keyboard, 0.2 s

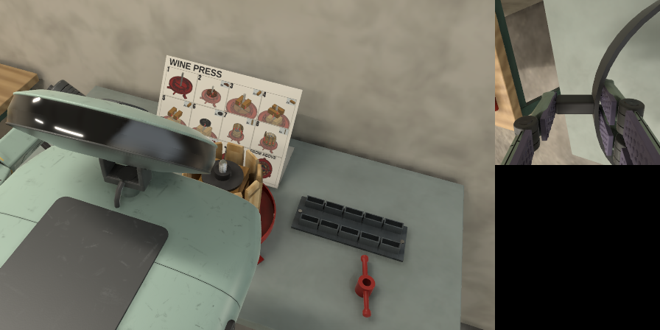R -492 917 933, -46 85 25, 74 52 -42, 39. Base. Camera 1068, 4 72 69, 100 -6 0

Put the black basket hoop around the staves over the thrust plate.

> d10 r34 s4 i1 e1 j2 x39
